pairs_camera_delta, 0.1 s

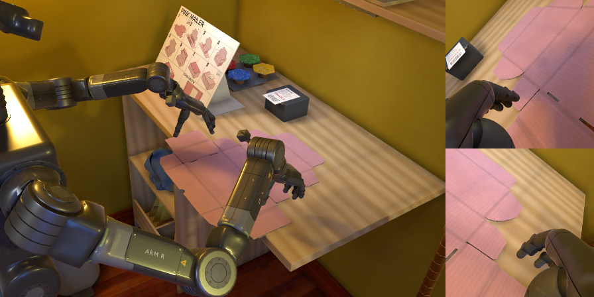R 143 125 1249, -16 78 61, 80 -26 54, 79, tips 15 3 126, 21 89 125, 4 106 125, -12 91 122, -28 95 107. L -92 -53 1502, -4 82 57, -96 12 -23, 96, tips 15 12 123, 21 -106 124, 4 -106 125, -13 -107 122, -28 -104 102. Base. Camera 1797, 4 -81 -58

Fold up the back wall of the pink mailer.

R: position x=+5 y=-6 z=-2 rotation rx=+7.2 ry=+1.7 rz=+8.5 grip=-4 thumb thumb_x=+0 thumb_y=+3 thumb_z=-2 index index_x=+0 index_y=-5 index_z=+0 middle middle_x=+0 middle_y=+0 middle_z=+0 ring ring_x=+0 ring_y=-5 ring_z=+0 little little_x=+0 little_y=-9 little_z=+3 | L: position x=-10 y=+24 z=-40 rotation rx=+0.0 ry=+9.4 rz=+0.6 thumb thumb_x=+0 thumb_y=+0 thumb_z=+0 index index_x=+0 index_y=+0 index_z=+0 middle middle_x=+0 middle_y=+0 middle_z=+0 | base forward=+0 left=+0 turn_left=+0.0
